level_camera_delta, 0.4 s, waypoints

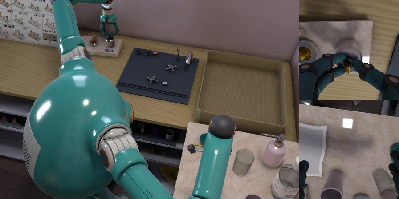R 208 933 555, 0 100 0, 7 0 100, 126, tips 0 -75 146, 12 74 147, -12 74 147. L -210 1085 1515, 0 100 -1, 98 -1 -21, 10, tips 0 14 145, 12 -14 146, -12 -13 146. Base. Camera 1187, 1 73 68, 100 -1 0

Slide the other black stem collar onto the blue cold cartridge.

R500500500t500500500i500500500m500500500 L500500500500500500490t500492497i500508497m500505498 B500500500
